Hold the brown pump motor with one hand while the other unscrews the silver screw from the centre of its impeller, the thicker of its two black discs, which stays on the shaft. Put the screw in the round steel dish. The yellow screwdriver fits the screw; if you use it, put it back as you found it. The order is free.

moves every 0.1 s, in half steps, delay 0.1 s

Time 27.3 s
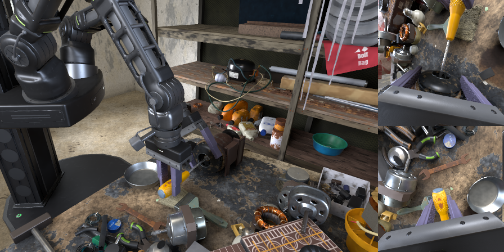C527 R488615371502600503420500560031e437481393 L514614404551576459439565546103e437507479

R502496503
hold
R500498504
R502498506
hold
R503496508
R498496501 L497498502
hold
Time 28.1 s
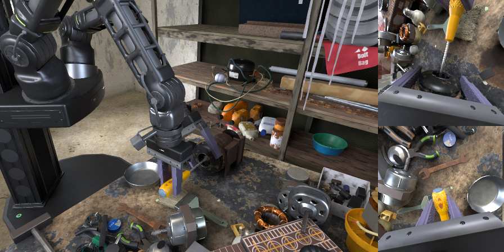C527 R488615372502600502420500560031e438481393 L514614404551576459439565546103e437507479

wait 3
R499498503
hold
hold
R499498503
R499500503
hold
R499500503
hold
R499500503
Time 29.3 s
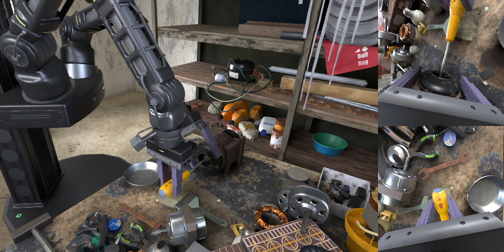C527 R488616372503600503420500560031e438481393 L514614404551576459439565546103e437507479

hold
hold
R497500499
hold
R498500501
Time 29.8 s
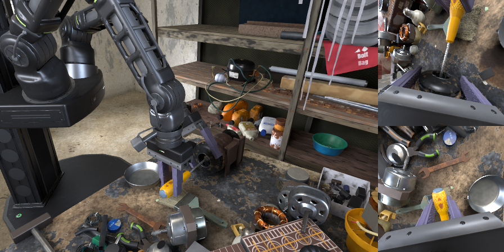C527 R489616372503600503420500560031e438482393 L514614404551576459439565546103e437507479

R497500502
hold
R498500501
hold
R498500501
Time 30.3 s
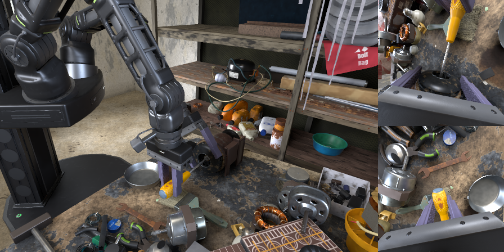C527 R489616372503600504420500560031e438482392 L514614404551576459439565546103e437507479

R499500503
hold
R500500504
hold
hold
R499498503
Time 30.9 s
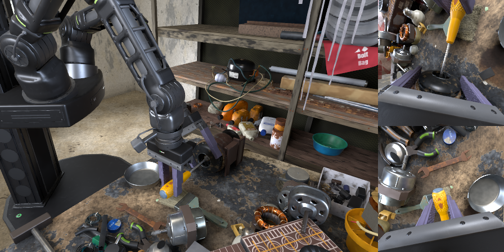C527 R489617373503600503420500560031e438482393 L514614404551576459439565546103e437507479

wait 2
R503496505492500495500
R506496506484500486500
R509496506479498478500
R510496505475498468500
R509494506475498464500 L497498502
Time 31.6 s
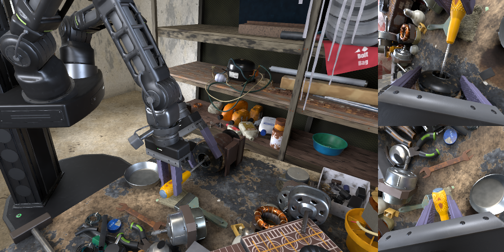C527 R489616372510599494421511560032e438479397 L514614404551576459440565546103e436507478

R509494506475496464500
R509494506475496464500
R509494506474496462500
R509492506474494462500
R509492506472494463500
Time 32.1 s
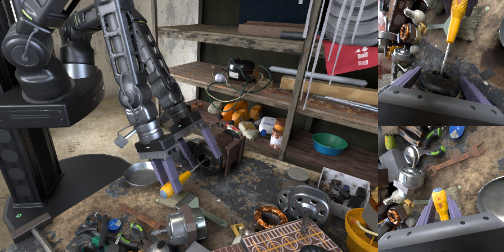C527 R490616372535590475429543555032e441477412 L514614404551576459440565546103e436507478

R509492506472496463500
R507492507472496463500
R506492506473496465500
R506492506471496466500
R506494506475496471500
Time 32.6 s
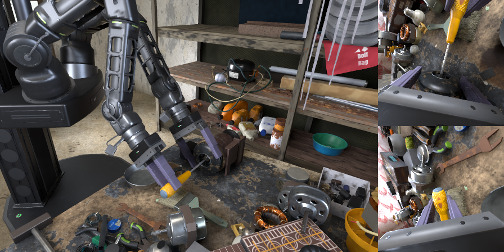C527 R491615371562564455449577540032e452490426 L514614404551576459440565546103e436507478

R504494507481496477500
R504494507487496487500
hold
hold
L498498501500500500500
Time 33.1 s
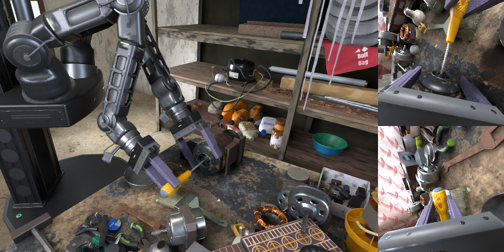C527 R491615371570549448461587530032e457502431 L514614404551576459440565546103e436507478

hold
hold
hold
L498498501500500500510
hold
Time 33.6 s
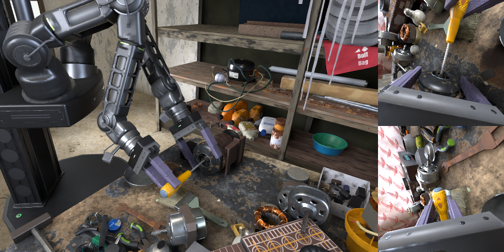C527 R491615371570549448461587530032e457502431 L514614404551575459440566545103e435507477

hold
hold
R503498508
hold
hold
R504498507503496508500 L497498502
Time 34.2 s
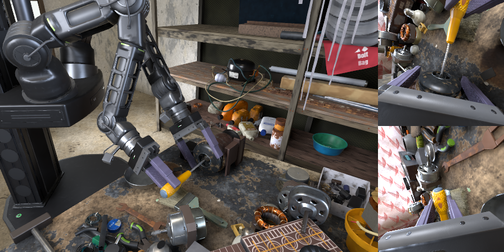C527 R491615371571548448462588529032e458502431 L515614404551576459440566546110e436507478

R505500508511494517500 L495498503501500502500
R505502508517496527500
R504502510524498534500 L499500503
R500502512529498538500
R499500513530498540500 L498500501498502501500
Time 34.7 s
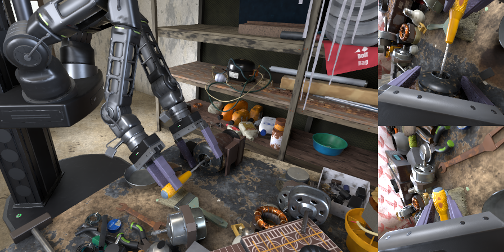C527 R491615371561566456447575539032e451489425 L514614404551576460439565546110e437507479

R499500513530498540500
R499498513530498540500
R500498512530498540500 L498498501501500502500
R499496510529498538500
R501494509529500538500
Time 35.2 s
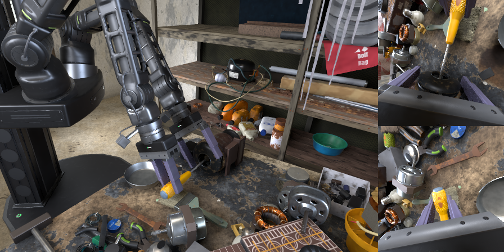C527 R490617372530593479425537555031e439477407 L514615404549577459439564546110e439508481

R500494507529500538500
R500494507531500537500
R499494510531502537500
R499494510526502533500
R501494509521502525500 L498500501498502501460
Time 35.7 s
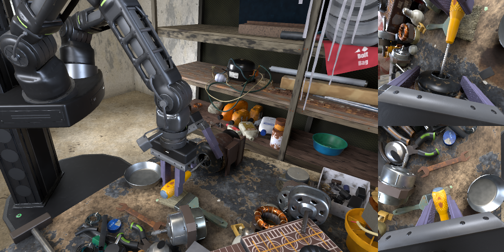C527 R489617373498600504419496559031e441486392 L514615404549577459439564546110e439508482

R503494508511502514500 L498498501498502501460
L499498503500500500460
L498498501500500500460
L497500502500500500490
L497500502500500500490
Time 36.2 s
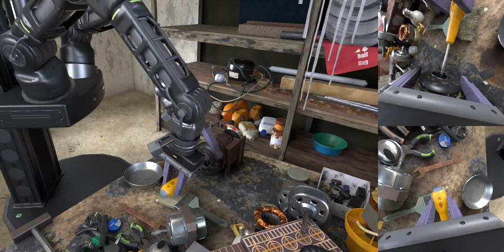C527 R489616373482597515422476558031e445492390 L514615404548577458439564547104e440509483

L497500502500500500490
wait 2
R503496505497502492500
R505496504490502485500
R507496503484500475500
R508498502479498466500
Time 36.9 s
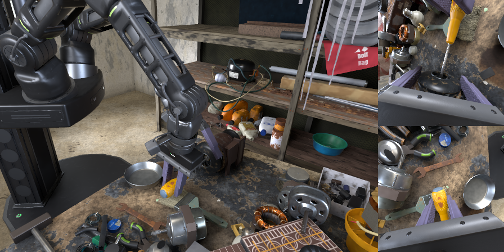C527 R489616373486598512421482559031e443489391 L514615404549577458439564546103e440508483

R508496502474498462500
R508494502474498462500
R508494502475496461500
R507494503475496461500
R506494506476496463500
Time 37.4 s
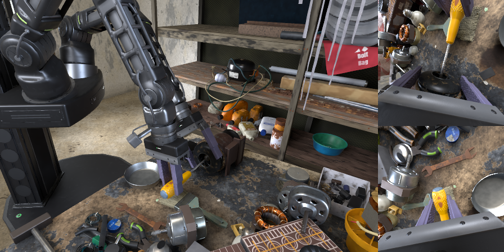C527 R490617373513599491421516560031e437478399 L514615404549577458439564546103e439508482

R506494506475496464500
R508494505472496463500e535520589
R508492505472496463500e542534589
R507492503473496465500e544548584 L497500502502500503500
R507492503474496467500 L497500502506500506500
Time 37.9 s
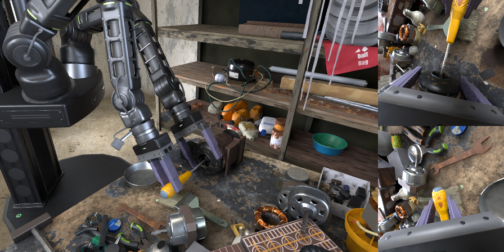C527 R491616372548581467436558550031e445480419 L514615404549577458439564546103e439508482

R507492503471496466500 L497500502508500509500
R505492504471496466500 L497500502509500511500
R503494505475496471500 L497500502509500511500
R503494505482496479500 L497500502509500514500
R503496505488496489500 L497500502509500514500
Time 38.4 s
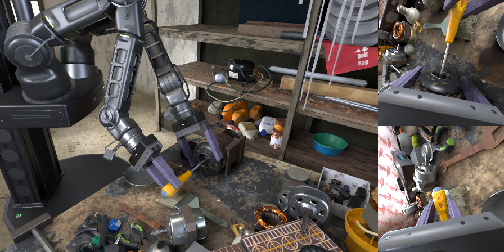C527 R492615371569553451458585532031e456500434 L514615404543583463434556550103e445514488

L497500502506500510500
R502498506 L497500502505500508500
L497500502504500507500
L497500502503500505500
hold
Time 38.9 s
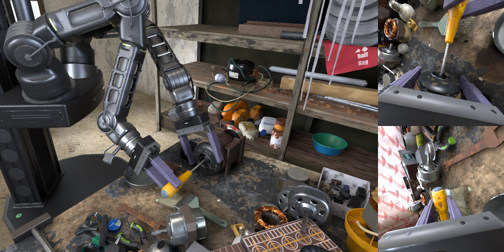C527 R492614371572547449462588529031e458504435 L514615404536588469430548553103e446519489

hold
R494498499497498499500
R489498490498498501500
R484494482502498506500e499494491
R483488480504498510500 L498500504501500502510
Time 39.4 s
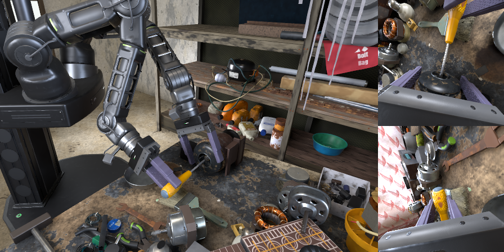C527 R491615371572548449462588528031e458504435 L514615404535588469430547554103e446520488

R485490484510500515500
R485494484515502519500
R484498482522502527500 L497500502
R482498483528500537500 L498492501
R483498487531500542500 L493478507
